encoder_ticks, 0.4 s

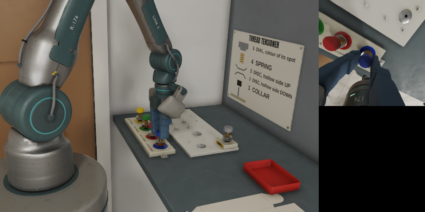R joints 25 22 127 0 31 -168, 408 -181 61, -1 0 -100, -60 -80 0, 28. Torso joints 124. Base. Camera -549 -507 517, 89 32 -33, 34 -94 2
2337,2300,3490,2043,2403,132,28,124,0,0,2048

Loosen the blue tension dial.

2334,2299,3490,2043,2406,134,39,124,0,0,2048
